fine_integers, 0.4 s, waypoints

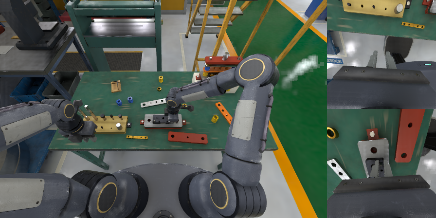R 430 -50 61, 2 0 -100, -100 0 -2, 12. L 261 315 202, 0 0 -100, 1 -100 0, 24. Base. Head 0 56. Camera 39 0 764, 56 0 -83, 0 -100 0
43020,-4993,6127,-22120,22115,-184,1250,26130,31507,20220,-31390,-84,22,2400,0,0,0,0,9789

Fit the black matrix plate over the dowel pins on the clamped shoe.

42958,-4970,4677,-22207,22188,6,1225,26276,31530,20284,-31393,-81,37,2400,26,15,3,-7,9787
